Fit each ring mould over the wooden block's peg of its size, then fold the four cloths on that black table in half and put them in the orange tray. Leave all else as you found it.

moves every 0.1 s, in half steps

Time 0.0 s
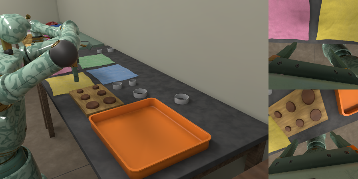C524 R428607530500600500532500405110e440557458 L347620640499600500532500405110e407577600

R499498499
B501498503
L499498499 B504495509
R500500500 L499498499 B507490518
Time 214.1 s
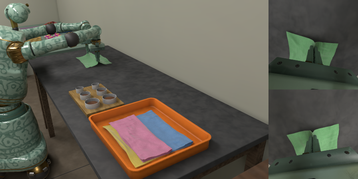C524 R429641700500600500411500455002e402584632 L402640757501600500589499545003e329590762

R497452500 L499452499
R497448500 L499448499
R499442499 L500442500
R499440499 L500440500
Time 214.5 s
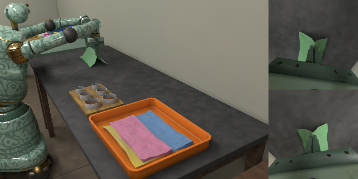C524 R429629700500600500411500455002e400578632 L402628757501600500589499546003e329583760

R497438500 L499438499
R495440497 L495440497
R485444489 L484444491
R477448483500498500500 L474448483e484478512
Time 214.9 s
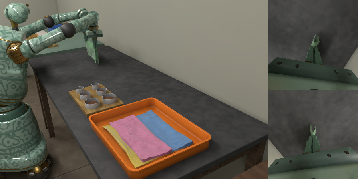C524 R427617698500600500411500455002e398570632 L399615755501600501589499545003e329575758

R467456478 L464456478
R460466474499498501500 L456466475500498503500
R456472469 L452472470
R454478469500498500500 L451478469499498501500
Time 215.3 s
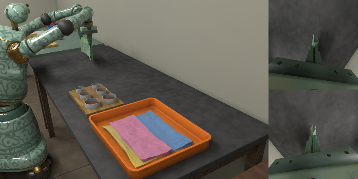C524 R418609693500600500411500454002e398565624 L390608749501600500589499546003e322572764

R452482468 L448482469
R452486468499498501500 L447486467500498503500
R452488468 L447488467
R452490468497498500500 L448490469500498500500
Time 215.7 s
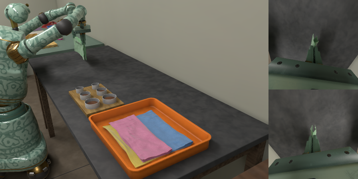C524 R409607687500600500412500452002e399562615 L380605743500600500588500547003e316570769

R454490469 L451490469
R458490471500498500500 L452490470500498503500
R462492472 L458492474500498503500
R466492477e503504479 L463494477
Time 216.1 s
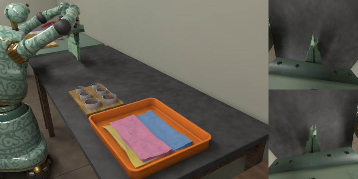C524 R398605680500600500413500451002e399561608 L370603736500600500588500548003e311570772

R471494480499498501500 L466494480499498501500
R474496480 L471494483
R478496485 L477496486
R484496488 L479498489501498501500
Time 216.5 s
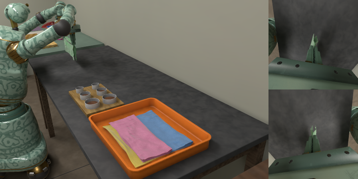C524 R393604677499600500413499450002e399562605 L364602733500600499587500549003e309570774

R486496491 L485498492
R491496492 L489498494
hold
R499500499 L497500500
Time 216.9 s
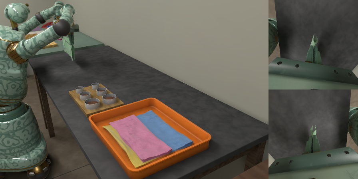C524 R391603675499600500413499450002e399561604 L362602731500600500587500550003e308570774

hold
hold
hold
hold
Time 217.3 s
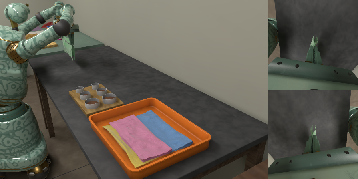C524 R391603675499600500413499450002e399561604 L362602731500600500587500550003e308570774

hold
hold
hold
B500499500
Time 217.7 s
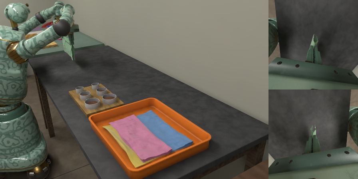C524 R391603675499600500413499450002e399561604 L362602731500600500587500550003e308570774

B500497500
B500493500
B500488500
B500483500
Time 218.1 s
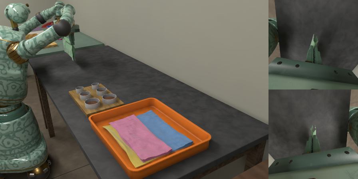C524 R393603672499600500413499450002e400561601 L364602728500600500587500550003e310570772

B499479500
B499475500
B500472501
B500468501
